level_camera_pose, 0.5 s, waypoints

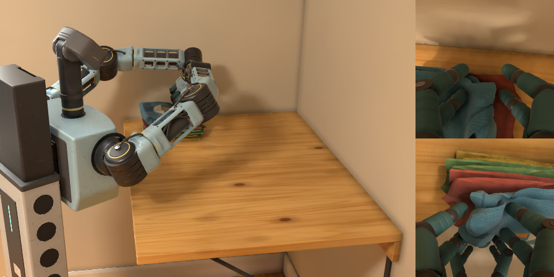R -60 743 1970, -17 84 52, -97 -4 -25, 43, tips 19 -27 131, 19 32 131, -19 27 131, -19 -27 131. L -83 744 2091, -17 86 49, 97 4 25, 38, tips 19 27 131, 19 -27 132, -19 -30 130, -19 27 131. Base. Camera 835, 0 39 92, 100 -1 0
R485686743483584552403496475043t500500500i500500500m500500500r500500500 L479686773483586549597504525038t500500500i500500500m500500500r500500500 B500500500

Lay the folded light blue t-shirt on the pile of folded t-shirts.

R487686743483584552403496475061t500492500i500510500m500507500r500492500 L481686773484586549597504525052t500507500i500492500m500489501r500508500
